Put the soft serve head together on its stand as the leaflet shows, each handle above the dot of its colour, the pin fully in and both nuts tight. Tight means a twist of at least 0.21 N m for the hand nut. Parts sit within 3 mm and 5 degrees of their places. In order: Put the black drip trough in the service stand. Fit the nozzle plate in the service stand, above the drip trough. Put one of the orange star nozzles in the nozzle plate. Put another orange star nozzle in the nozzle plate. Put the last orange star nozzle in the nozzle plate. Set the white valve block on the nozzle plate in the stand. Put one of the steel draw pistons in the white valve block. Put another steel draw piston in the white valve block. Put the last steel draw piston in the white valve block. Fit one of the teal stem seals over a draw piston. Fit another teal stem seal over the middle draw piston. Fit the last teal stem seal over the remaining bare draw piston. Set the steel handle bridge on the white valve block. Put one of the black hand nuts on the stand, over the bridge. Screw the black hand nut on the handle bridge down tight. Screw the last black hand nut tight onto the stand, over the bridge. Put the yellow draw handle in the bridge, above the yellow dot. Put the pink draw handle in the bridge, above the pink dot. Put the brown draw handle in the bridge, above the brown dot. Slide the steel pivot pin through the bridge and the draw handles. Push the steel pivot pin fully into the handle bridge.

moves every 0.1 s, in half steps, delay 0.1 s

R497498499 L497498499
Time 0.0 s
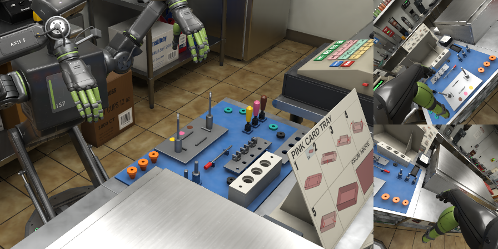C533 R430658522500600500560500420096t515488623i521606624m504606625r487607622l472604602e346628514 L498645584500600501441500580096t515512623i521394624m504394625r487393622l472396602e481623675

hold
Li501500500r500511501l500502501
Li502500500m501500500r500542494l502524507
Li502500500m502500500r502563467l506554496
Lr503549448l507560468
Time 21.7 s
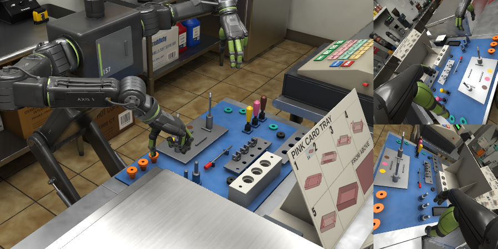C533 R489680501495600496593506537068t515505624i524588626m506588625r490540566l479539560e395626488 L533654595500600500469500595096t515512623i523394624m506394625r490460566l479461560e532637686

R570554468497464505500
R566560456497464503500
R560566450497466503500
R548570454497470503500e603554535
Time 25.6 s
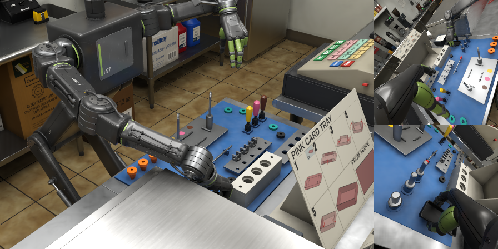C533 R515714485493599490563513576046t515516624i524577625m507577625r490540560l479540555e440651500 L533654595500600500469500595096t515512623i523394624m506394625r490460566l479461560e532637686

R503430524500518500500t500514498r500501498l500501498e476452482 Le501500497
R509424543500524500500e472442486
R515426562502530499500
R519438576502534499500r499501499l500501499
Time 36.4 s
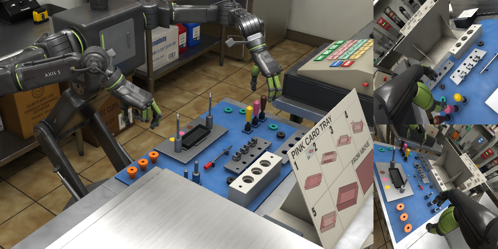C533 R466668519501600501600499496055t515512625i524582625m506582625r490540566l479539560e368634510 L564682581500600500441500580070t515496625i523411625m506411625r490460566l479461559e540646677

L556560445499478498500
L555560447499480498500
L555560447497482499500
L553560448497482499500
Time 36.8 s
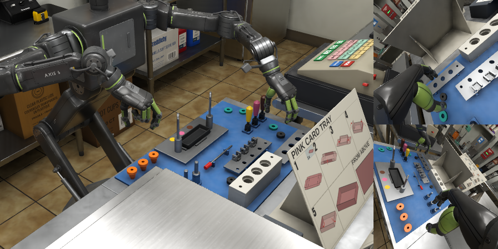C533 R466668519501600501600499496055t515512625i524582625m506582625r490540566l479539560e368634510 L577695569499600501429499571070t515496625i523411625m506411625r490460566l479461559e540651662

L545560455499484498500
L537558463499488498500
L526552477499492498500
L514546490499494498500
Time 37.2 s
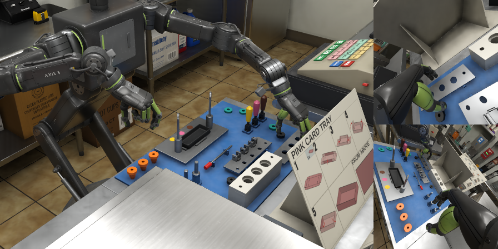C533 R466668518501600501600499496055t515512625i524582625m506582625r490540566l479539560e368634510 L586709559499600501422499563070t515496625i523411625m506411625r490460566l479461559e535657645

L506534498
L501524502
hold
hold
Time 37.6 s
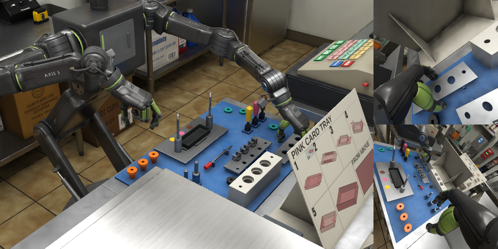C533 R466668519501600501600499496055t515512625i524582625m506582625r490540566l479539560e368635510 L588716558499600501421499562070t515496625i523411625m506411625r490460566l479461559e533661641

hold
L501498502
hold
L499498503
hold
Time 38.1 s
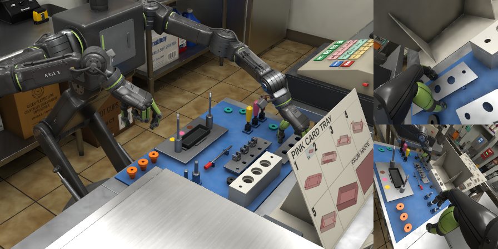C533 R466668518501600501600499496055t515512625i524582625m506582625r490540566l479539560e368635510 L588716558500600500421500562070t515496625i523411625m506411625r490460566l479461559e533661641

hold
R500496506 L499498504e500494500
L500498506
L502496506
R501498504
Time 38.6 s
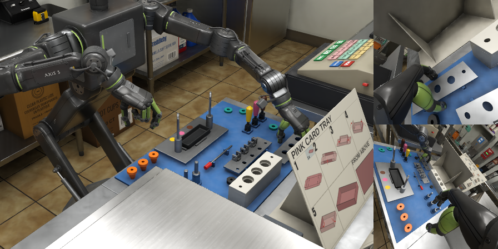C533 R466668519501600501600499496055t515512625i524582625m506582625r490540566l479539560e368634510 L588716558500600500421500562070t515496625i523411625m506411625r490460566l479461559e533660641

hold
hold
L499500503
Lt500496500i500505500m500505500
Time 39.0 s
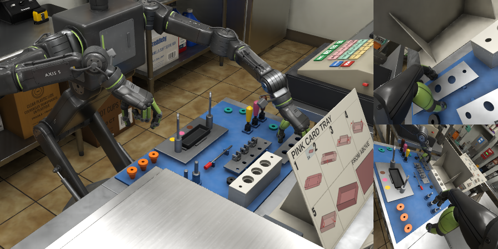C533 R466668519501600501600499496055t515512625i524582625m506582625r490540566l479539560e368634510 L588716559500600500421500562070t515496625i523411625m506411625r490460566l479461559e533660641

hold
L499498503497500499500t500496500i500505500m500505500
Lt500496500i500505500m500505500
Li500505500m500505500
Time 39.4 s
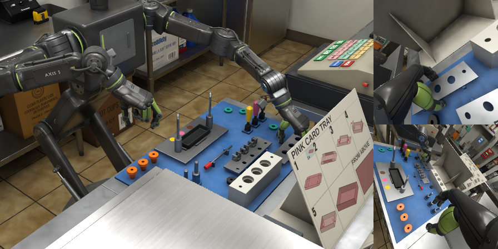C533 R466668519501600501600499496055t515512625i524582625m506582625r490540566l479539560e368634510 L588717558500600500421500562060t515492625i523417625m506416625r490460566l479461559e533660642

Lt500496500i500505500m500505500
Lt500496500i501500500m501505500
Lt500496500i500499500m501500500
Lt500493500i500504500m500503499r500500499
Lt501479497i499512499m499511497r500500497l500500498
Lt503467492i498518497m499518495l501500497
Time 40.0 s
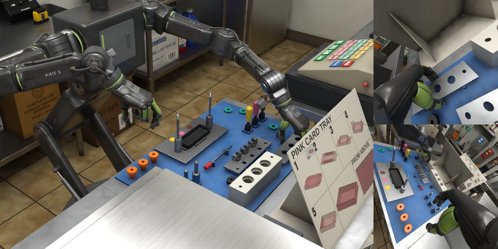C533 R466668519501600501600499496055t515512625i524582625m506582625r490540566l479539560e368634510 L588717559500600499421501562053t515488625i524419625m507419626r490460566l479461559e533660642

Lt503464490i498519496m499519494r500500497
Lt503463489i498521496m500521494r500500497l501499498
Lr500500497l501500498
L499494503r500500497l500500498
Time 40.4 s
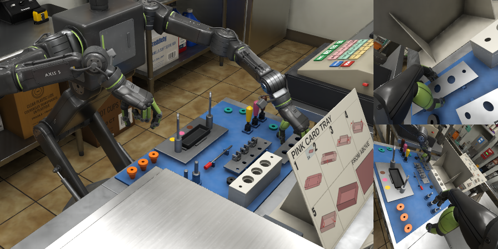C533 R466668519501600501600499496055t515512625i524582625m506582625r490540566l479539560e368634510 L588717559500600499421501562050t515486624i523421625m506421625r490460562l479460556e533660642

L499480503r500500497l500500498
L494464502
L478442505t503462489m499519494r500499498l500499498
L458426507500500500500
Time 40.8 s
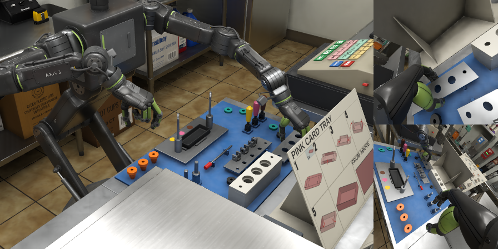C533 R467668519501600501600499496055t515512625i524582625m506582625r490540566l479539560e368634510 L587712559500600500421500561050t515486624i524422625m507422625r490460559l479460553e534659643

L437424511
L418432513r500499499l500499499e515470535
L410442513e511474530
L405448513e507480523
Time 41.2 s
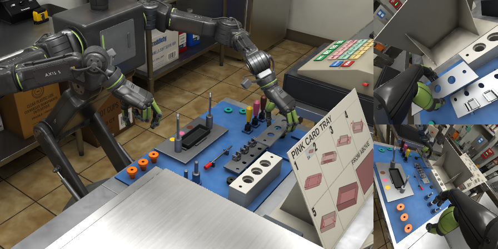C533 R466668519501600501600499496055t515512625i524582625m506582625r490540566l479539560e368634510 L572698561501600499421501561050t515486624i523422625m506422625r490459557l478459552e538653651

L403452511r499499499l500500499e505480515
L402454514e503476503
L402454514
L402454514
